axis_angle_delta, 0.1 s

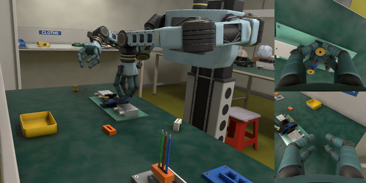R 405 -352 139, 65 47 -59, 59 -81 0, 25, tips 19 -21 131, 19 21 131, -19 21 131, -19 -21 131. L 364 -81 50, -1 0 -100, -20 98 0, 8, tips 19 12 131, 19 -12 131, -19 -12 131, -19 12 131. Base. Camera 934 649 319, -63 -73 -27, -77 64 6

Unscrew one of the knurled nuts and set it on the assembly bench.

right rotation: -1.00 -0.01 -0.01 0.1; gripper: 2.5; thumb: 0.0 0.0 0.0; index: 0.0 0.0 0.0; middle: 0.0 0.0 0.0; ring: 0.0 0.0 0.0
left position: 0.0 0.0 0.0; gripper: 0.6; thumb: 0.0 -0.2 0.0; index: 0.0 0.2 0.0; middle: 0.0 0.3 0.0; ring: 0.0 -0.2 0.0
base: 0.0 0.0 0.0
